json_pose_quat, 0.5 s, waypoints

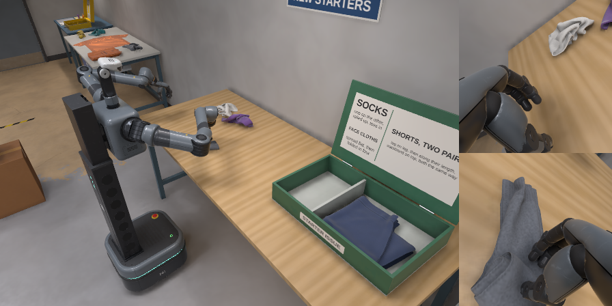R 520 -112 34, -5 -22 -97, 17 96 -23, 31, tips 17 23 124, 26 70 125, 6 71 124, -15 71 121. L 495 343 184, 0 0 -100, -100 -8 0, 47, tips 16 -15 124, 26 -78 125, 6 -78 124, -15 -78 121. Base. Camera -363 -1563 1076, 48 67 -56, 79 -61 -6
{"right": {"position": [0.520, -0.112, 0.034], "rotation": [0.013, -0.089, -0.989, 0.114], "gripper": 0.031, "thumb": [0.017, 0.023, 0.124], "index": [0.026, 0.070, 0.125], "middle": [0.006, 0.071, 0.124], "ring": [-0.015, 0.071, 0.121]}, "left": {"position": [0.495, 0.343, 0.184], "rotation": [0.001, 0.735, -0.678, 0.001], "gripper": 0.047, "thumb": [0.016, -0.015, 0.124], "index": [0.026, -0.078, 0.125], "middle": [0.006, -0.078, 0.124], "ring": [-0.015, -0.078, 0.121]}, "base": [0.000, 0.000, 0.000]}

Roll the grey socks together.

{"right": {"position": [0.522, -0.106, 0.032], "rotation": [0.000, -0.093, -0.994, -0.052], "gripper": 0.034, "thumb": [0.017, 0.021, 0.123], "index": [0.026, 0.072, 0.125], "middle": [0.006, 0.073, 0.124], "ring": [-0.015, 0.073, 0.121]}, "left": {"thumb": [0.017, -0.016, 0.124], "index": [0.027, -0.078, 0.125], "middle": [0.006, -0.079, 0.124], "ring": [-0.015, -0.079, 0.121]}}
